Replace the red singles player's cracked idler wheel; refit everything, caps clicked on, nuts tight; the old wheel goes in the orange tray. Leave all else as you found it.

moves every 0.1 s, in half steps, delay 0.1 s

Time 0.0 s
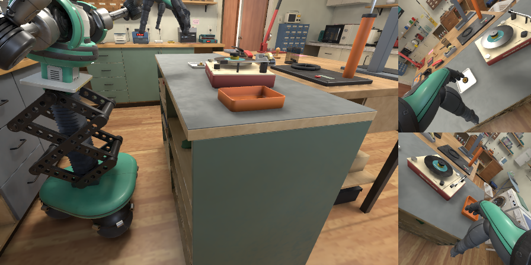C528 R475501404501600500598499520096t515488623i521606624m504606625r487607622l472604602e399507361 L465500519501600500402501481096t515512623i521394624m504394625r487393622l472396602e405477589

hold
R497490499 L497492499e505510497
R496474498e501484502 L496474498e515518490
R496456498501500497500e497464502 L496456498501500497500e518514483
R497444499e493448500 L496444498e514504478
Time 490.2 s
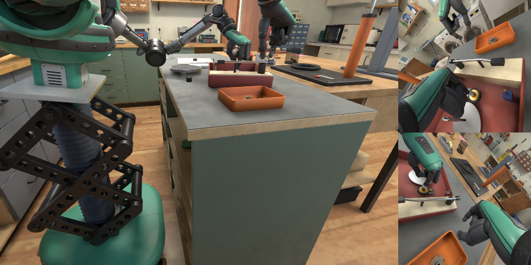C528 R551515410500600500573500568014t515526624i515567625m507543574r490541566l478539559e493473318 L539532458507599492433511573000t521456580i517449625m506457575r490460566l477461560e450526496

L499476498
L500488500i500503499
Li500503499
hold
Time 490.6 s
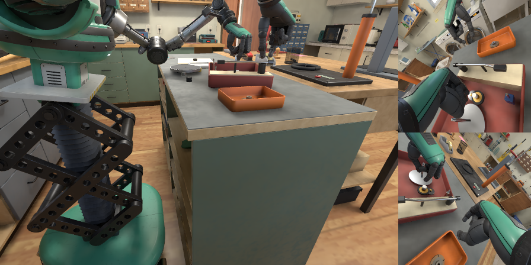C528 R550515410500600500573500568014t515526624i515567625m507543574r490541566l478539559e493473318 L539527458507599492433511573000t521456580i517452624m506457575r490460566l477461560e452524496

hold
hold
L500482500
L500464500
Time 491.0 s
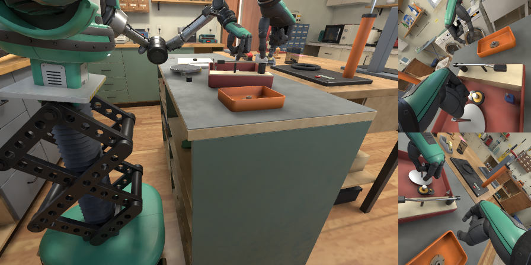C528 R550515410500600500573500568014t515526624i515567625m507543574r490541566l478539559e493473318 L539527458507599492433511573000t521456580i518454623m506457575r490460566l477461560e452524496

L500450500
L499448498
L500456500
L500472500
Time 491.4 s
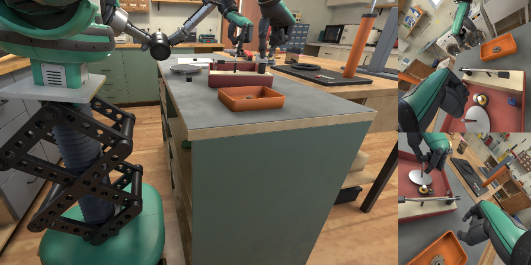C528 R550515410500600500573500568014t515526624i515567625m507543574r490541566l478539559e493473318 L539516458507599492433511573000t521456580i518454623m506457575r490460566l477461560e455520496

R500500500 L500488500
hold
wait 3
Lt500500502i500497501
Lt499502518i498483505
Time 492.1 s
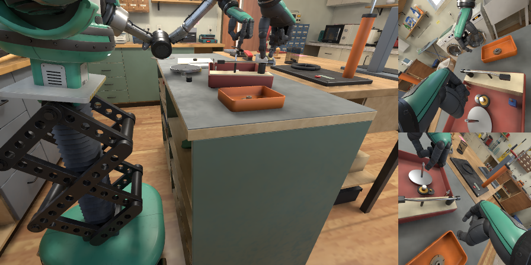C528 R550515410500600500573500568014t515526624i515567625m507543574r490541566l478539559e493473318 L539514458507599492433511573000t521456580i518454623m506457575r490460566l477461560e457518496

Lt497519538i497461505
Lt495542540i498450500l501500500
Lt496551524i500459496
Lt497535507
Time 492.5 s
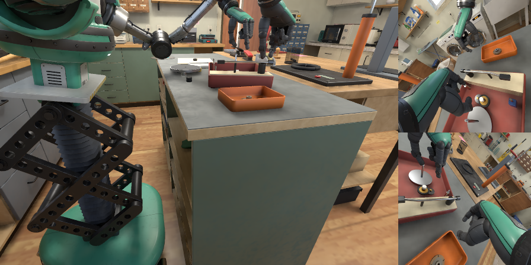C528 R550515410500600500573500568014t515526624i515567625m507543574r490541566l478539559e493473318 L539514458507599492433511573035t517484623i515410628m506457575r490460566l478461560e457518496

Lt499519498i500491497
hold
hold
hold
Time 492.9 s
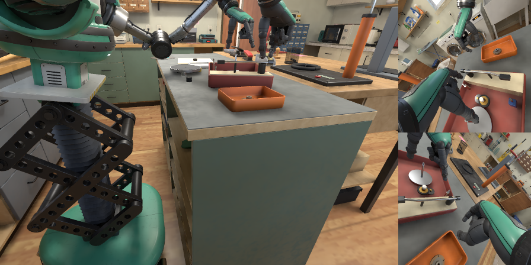C528 R550515410500600500573500568014t515526624i515567625m507543574r490541566l478539559e493473318 L539514458507599492433511573071t515511623i515395624m506457575r490460566l478461560e457518496

hold
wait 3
R492500506 L494502519500494500500t500498501i500508502
R482500512 L485506539500490500500t500493501i500514502
R473500521500498500500 L478512563501484502500t500489501i500517496e468518524
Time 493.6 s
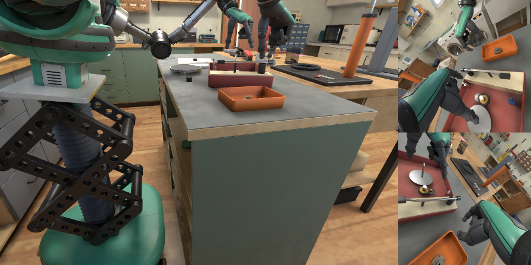C528 R549515411500600500573500568014t515526624i515567625m507543574r490541566l478539559e493473318 L538515460507599492431510571068t515511623i515399625m506457575r490460566l478461560e456518497

R468500527 L472514580501478502500t500486501i500513493
R459500533500498500500 L468516592501474502500i500511485
R453500534502498499500 L467516597501474502500i501511487
R448500538e505486514 L467518600501474502500t499499497i501509491
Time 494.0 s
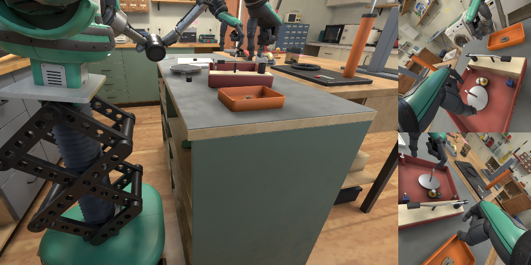C528 R542516417500600500573500569014t515526624i515567625m507543574r490541566l478539559e494472319 L533518477508600494420510559043t516496626i515420614m506457575r490460566l478461560e448522504

R445502540500498500500 L467518600501472502500t500495493i501503497
R444502543 L467518600501472502500t500490485i500502499
R444502543500496500500 L468518602501472502500t501489484
R446502542 L467518600501474502500t500491488
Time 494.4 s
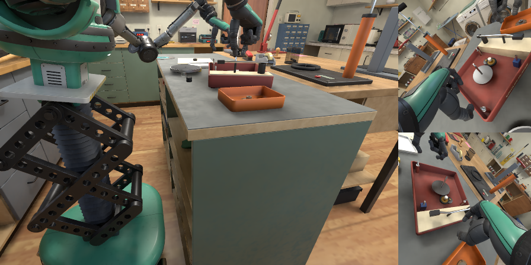C528 R531516425501600500572499570014t515526624i515567625m507543574r490541566l478539559e495470323 L526522498508600496410509543031t516487615i516426608m506457575r490460566l478461560e436524511

R446502542 L467518600501474502500t499502502i500502499m500500499r500500499l501500499
R446502542500498500500 L467518600501472502500t500500503i501505499m500500498r500500498l501500498
R446502542 L467518600501472502500t500498498i500501500m500499500r500500499l501500500e461502514
R445502540500498500500 L467518600501472502500t501494495i500502500m500500499l500500499
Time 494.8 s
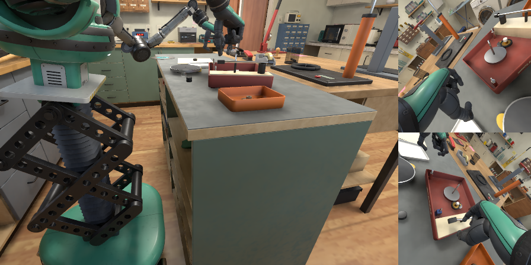C528 R518517435501600501570499571014t515526624i515567625m507543574r490541566l478539559e498469330 L518526522507600498403508522025t516483610i517429607m506457573r490460565l479461559e423525517

R445500540500498500500e509488538 L467518600501474502500t501492495i501503499m500500497r500499498l500500498
R446500542500496500500e508486540 L467518600501474502500t501499499i500498501m500500501r500500501l500500501
R446502542e508488543 L465518601502472503500t500501500i499496501m500500502
R446506542500498500500e508496548 L467520600502472503500i499496501
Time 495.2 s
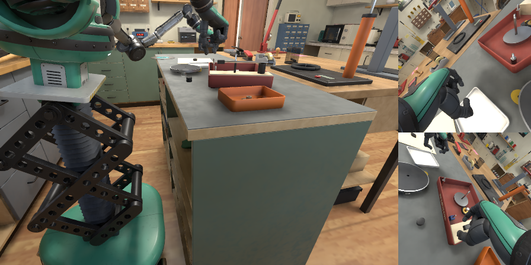C528 R508517442501600501569499572014t515526624i515567625m507543574r490541566l478539559e499467337 L512529541507600499400507505020t517478606i517429607m506457573r490460565l479461559e418524519

R448506541502498499500e506494544 L467514600501472502500
R448520538e506498547 L466520599501472502500
R452528535500498500500 L467516600501472502500
R460540530 L468518599501474502500
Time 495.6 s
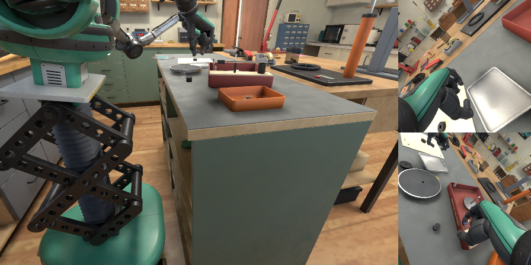C528 R497520451502600501568498573014t515526624i515567625m507543574r490541566l478539559e501466347 L505533562505600500401505485023t516480606i516427608m506456574r490460566l479461560e414522521

R470548523 L467518600501474502500
R480550514 L468518599501472502500
R487546509502498499500 L469514596501472502500
R493538505 L473512584501476502500
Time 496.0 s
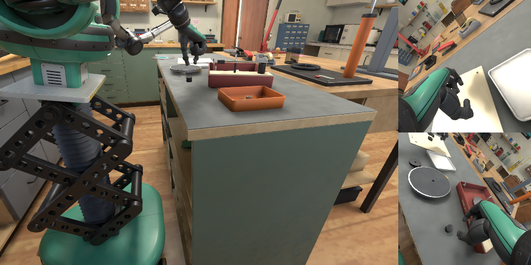C528 R492530455501600501568498573014t515526624i515567625m507543574r490541566l478539559e502470354 L498537583504600501406504466023t516480606i516427608m506456574r490460566l479461560e414518524

R496530501 L477512569501482502500
R499520498 L484508547503486501500
R500512500 L490504528
R500504500 L496502512500496500500
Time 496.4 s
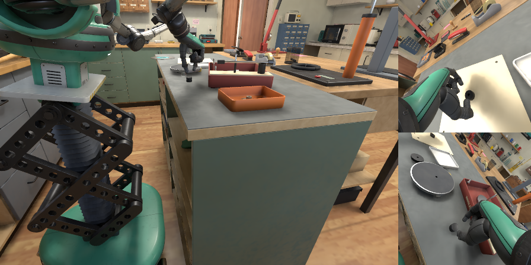C528 R491536456502600502567498574014t515526624i515567625m507543574r490541566l478539559e502474356 L494539597503600502411503454023t516480606i516427608m506456574r490460566l479461560e417513526

L499500503500498500500
hold
hold
L500498500
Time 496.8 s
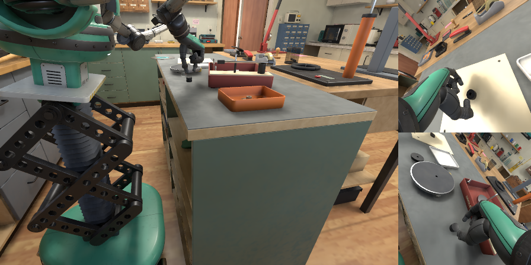C528 R491536456502600502567498574014t515526624i515567625m507543574r490541566l478539559e502474356 L494540597503600501412503453023t516480606i516427608m506456574r490460566l479461560e417513526

R500500500
Re500494500
hold
hold
L500514500
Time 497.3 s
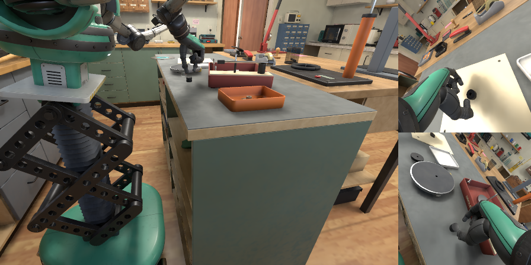C528 R491536456502600502567498574014t515526624i515567625m507543574r490541566l478539559e502473356 L494540597503600502412503453023t516480606i516427608m506456574r490460566l479461560e417513526

L501530502
L501538502
L500536500
L500528500
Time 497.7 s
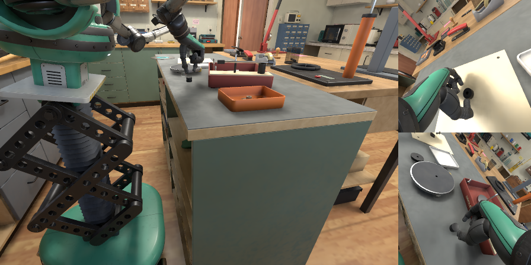C528 R491536456502600502567498574014t515526624i515567625m507543574r490541566l478539559e502473356 L494545598503600501412503453023t516480606i516427608m506456574r490460566l479461560e417514525

L500516500
L500506500
hold
hold
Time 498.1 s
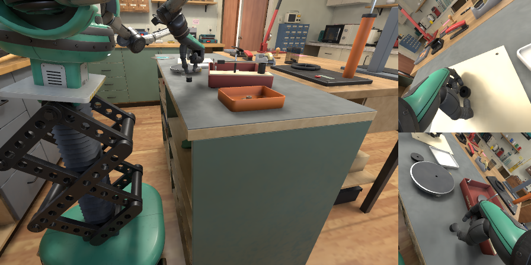C528 R491536456502600502567498574014t515526624i515567625m507543574r490541566l478539559e502473356 L494549598503600502412503453023t516480606i516427608m506456574r490460566l479461560e417516525

hold
Lt501495500i501505500
hold
Li501505500
Lt500498500i500505500
Li500505500
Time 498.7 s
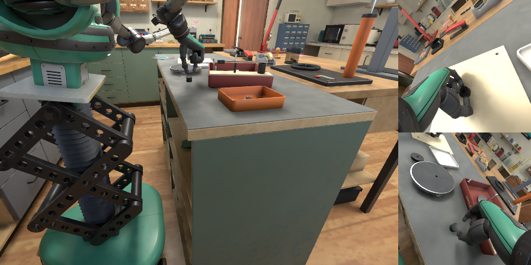C528 R491536456502600502567498574014t515526624i515567625m507543574r490541566l478539559e502473356 L494549598503600502412503453016t517475606i517431608m506456574r490460566l479461560e417516525

Lt500498500i500505500
Lt501497500i501505500
Lt500497499i501504498l500500499
Lt501489495i502512493m500500497r500500497l500500498
Lt502480491i504518488l501500497
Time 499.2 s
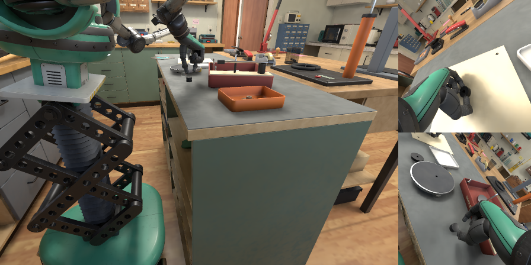C528 R491536456502600502567498574014t515526624i515567625m507543574r490541566l478539559e502473356 L494549598503600502412503453012t517473607i518436608m506457574r490460566l478461559e417516525

L499496498t502478489i504520487m500500497r500500497
L499488498t503477488i505522486m500500497r500500497l501499497
L500478500i505523486m500500497r500500497
L500470500t502477488m500500497r500500497l500500498
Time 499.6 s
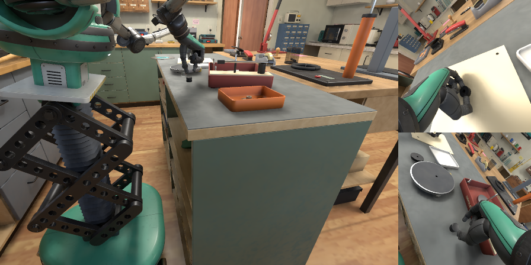C528 R491536456502600502567498574014t515526624i515567625m507543574r490541566l478539559e502473356 L494547598503600501412503453011t518473607i518436608m506456569r490460561l479460555e417515525

L500470500m500500497r500500497l500500498
L500468500
L500476500t501476486m500500497r500499497l500499498
L499486498
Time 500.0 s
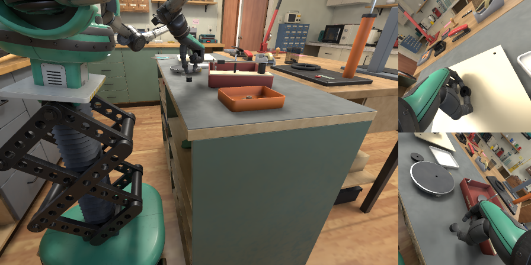C528 R491536456502600502567498574014t515526624i515567625m507543574r490541566l478539559e502473356 L494542598503600502412503453011t519473608i518437609m506456567r490460559l479460553e418514526

Lm500500497l500499498
hold
Lm500499498r500499499l500499499
R499494498 L500488500
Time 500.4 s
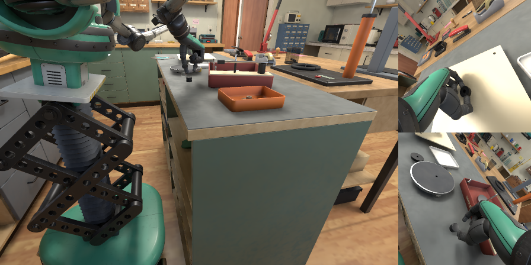C528 R491536456502600502567498574014t515526624i515567625m507543574r490541566l478539559e502473356 L494541598503600502412503453011t519472608i518437609m506456563r490459557l478459551e417513526

R499484498 L499468498
R501472497 L502444492r499498499
R504462495 L506424481
R509454492 L512416465500502500500
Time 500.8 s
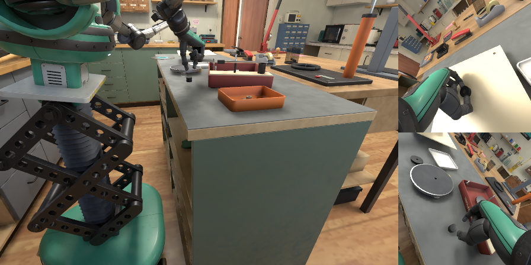C528 R491532455502600502567497574014t515526624i515567625m507543574r490541566l478539559e502472355 L495534597503600502412503453011t519472608i518437609m506455563r490458556l478458551e418512527

R515448487 L520418445
R525448480e494472470 L529436425498504501500
R535454474 L534456411498504501500
R544464465 L536476403498504501500
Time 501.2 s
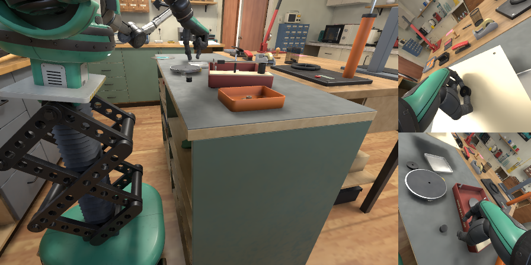C528 R495522452502600502567497574014t515526624i515567625m507543574r490541566l478539559e501468351 L499519584503600502411503455011t519472608i518436609m506455562r490457556l478458551e418510527

R549474462499500503500 L538490399498506501500
R552484459 L539496398
R554492458 L539498398497504499500
R553496457 L538500399496504501500
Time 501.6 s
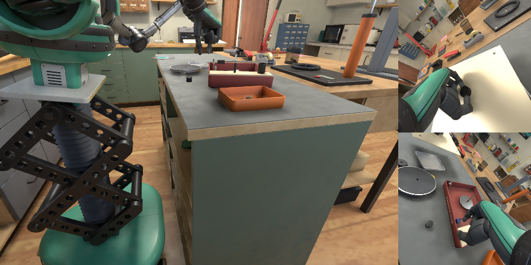C528 R506517445501600501567499574014t515526624i515567625m507543574r490541566l478539559e500467341 L507517563502600501409503458011t519472608i518436609m506455562r490457556l478458551e420515525

R553498457 L538500399497506502500
R554498458e489504459 L538496399498506501500
R554498458e488504462 L538496399t500477486i505523485
R554496458e488502465 L538498399498504501500
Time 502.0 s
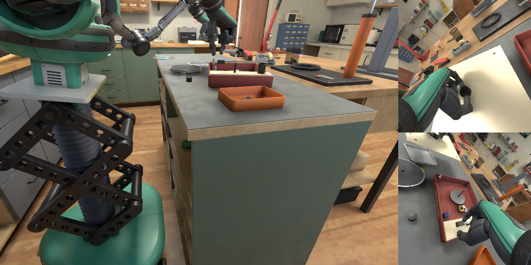C528 R517517436501600501567499574014t515526624i515567625m507543574r490541566l478539559e498469331 L515517542502600500408501461011t519472608i518436609m506455562r490457556l478458551e424518521

R553496457 L537498398498506501500
R553498457 L537498398
R554498458 L538496399498504501500
R554496458 L538498399498504501500
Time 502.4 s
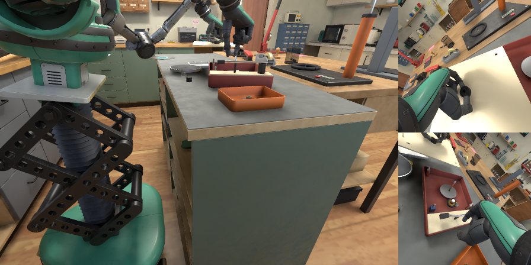C528 R528516427501600501567499574014t515526624i515567625m507543574r490541566l478539559e496470324 L523517521501600499407501463011t518472608i518436609m506455562r490457556l478458551e432521517

R552496459 L538498399498506501500
R551496458498500501500 L538498399
R551498458 L538496399498504501500
R547498463 L536498400498504501500
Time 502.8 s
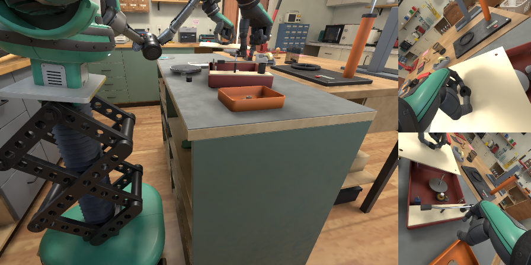C528 R540516418500600500567500574014t515526624i515567625m507543574r490541566l478539559e494472320 L531517500500600498406500466011t518472608i518436609m506455562r490457556l478458551e442522510

R541498467 L536498400500506500500
R534496472 L533500410
R529496478 L527502423499504498500
R519498485e497496495 L519508446
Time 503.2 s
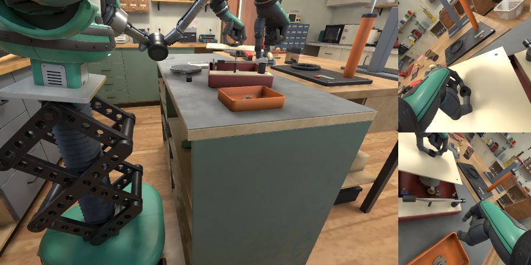C528 R548515412500600500567500574014t515526624i515567625m507543574r490541566l478539559e493474318 L538518480500600498405499469011t518472608i518436609m506455562r490457556l478458551e452521500

R510500490 L511514473
R507498495 L502514492
hold
hold
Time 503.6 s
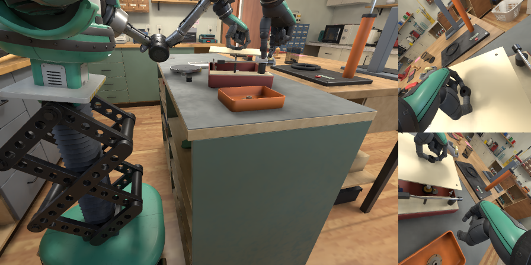C528 R551515410500600500567500574014t515526624i515567625m507543574r490541566l478539559e493473318 L540521475500600498405499470011t518472608i518436609m506455562r490457556l478458551e454522497

L500496500
hold
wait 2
L497498499499496498500
L497502499498494497500
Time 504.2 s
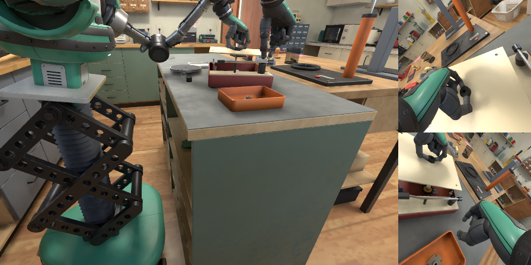C528 R551515410500600500567500574014t515526624i515567625m507543574r490541566l478539559e493473318 L540521475500600497405500469011t518472608i518436609m506455562r490457556l478458551e454522497

L499508498498494497500
L499510498
L499510498499498498500
L498510501
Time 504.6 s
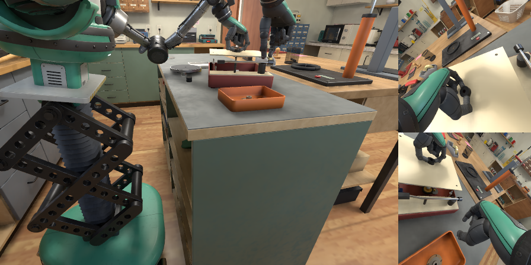C528 R551515410500600500567500574014t515526624i515567625m507543574r490541566l478539559e493473318 L540523474502600496406501467011t518472608i518436609m506455562r490457556l478458551e452524496

L498508501
L498506501
hold
L500500500
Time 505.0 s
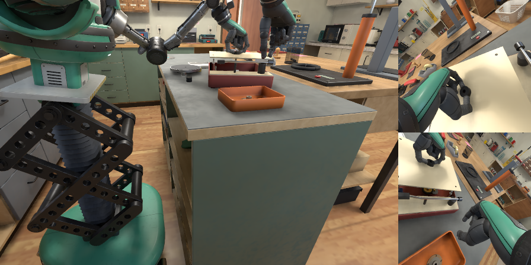C528 R551515410500600500567500574014t515526624i515567625m507543574r490541566l478539559e493473318 L540525475502600496406501466011t518472608i518436609m506455562r490457556l478458551e451525497

hold
L499498498
hold
hold
hold
L499498498
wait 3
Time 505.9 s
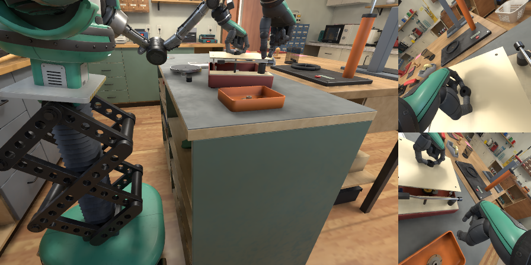C528 R551515410500600500567500574014t515526624i515567625m507543574r490541566l478539559e493473318 L540525474502600496406501466011t518472608i518436609m506455562r490457556l478458551e451525496

L497502499
L499508498
L500510500
L500508500
hold
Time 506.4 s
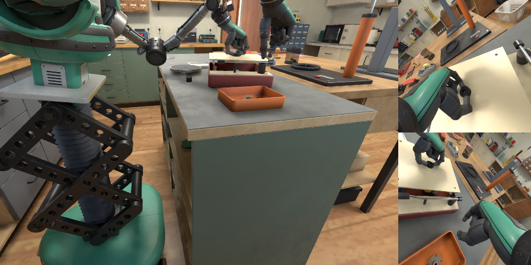C528 R551515410500600500567500574014t515526624i515567625m507543574r490541566l478539559e493473318 L540527474502600496406501466011t518472608i518436609m506455562r490457556l478458551e450526496

L499500498
hold
hold
L499506498
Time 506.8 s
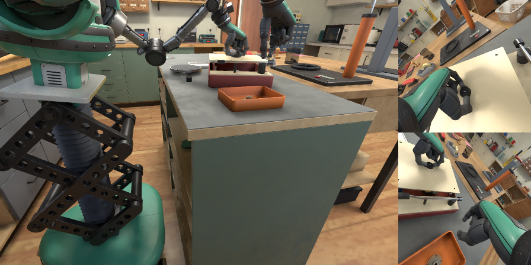C528 R551515410500600500567500574014t515526624i515567625m507543574r490541566l478539559e493473318 L540527474502600496406501466011t518472608i518436609m506455562r490457556l478458551e450526496

L499514498
L500516500
L500512500
hold
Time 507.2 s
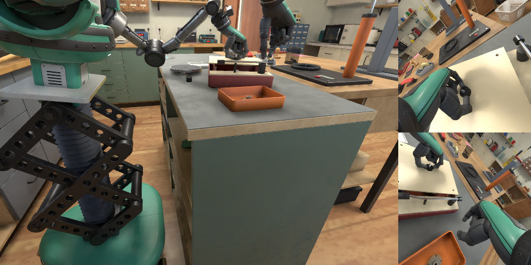C528 R551515410500600500567500574014t515526624i515567625m507543574r490541566l478539559e493473318 L540530474502600496406501466011t517472608i518436609m506455562r490457556l478458551e449527496

hold
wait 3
L498498501
L498500501500498500500
L498502501
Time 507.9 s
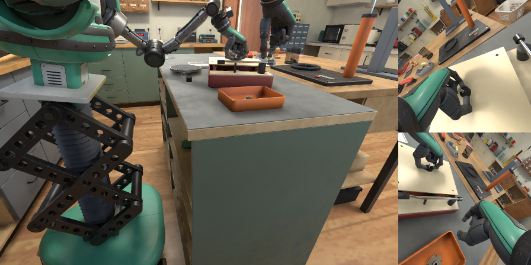C528 R551515410500600500567500574014t515526624i515567625m507543574r490541566l478539559e493473318 L540531474502600496406501466011t517472608i518436609m506455562r490457556l478458551e449528496

L498504501500498500500
L498504501
L500504500
L499504498
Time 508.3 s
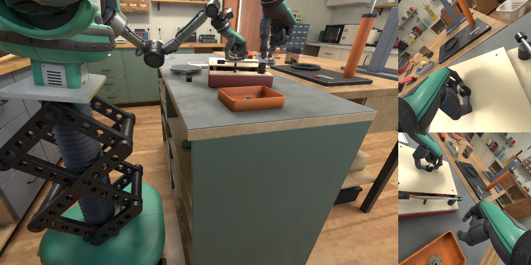C528 R551515410500600500567500574014t515526624i515567625m507543574r490541566l478539559e493473318 L540532475503600496406501465011t517472608i518436609m506455562r490457556l478458551e448528496

L499504498
hold
L498500501
hold
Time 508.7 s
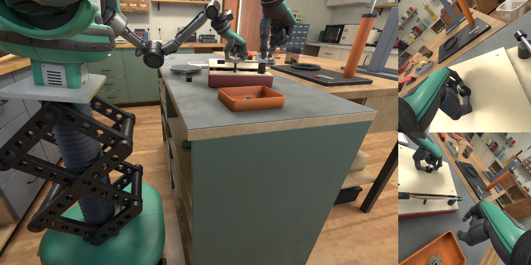C528 R551515410500600500567500574014t515526624i515567625m507543574r490541566l478539559e493473318 L540533474502600496406501465011t517472608i518436609m506455562r490457556l478458551e448529496

hold
L500496500
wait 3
L499502498
L499508498
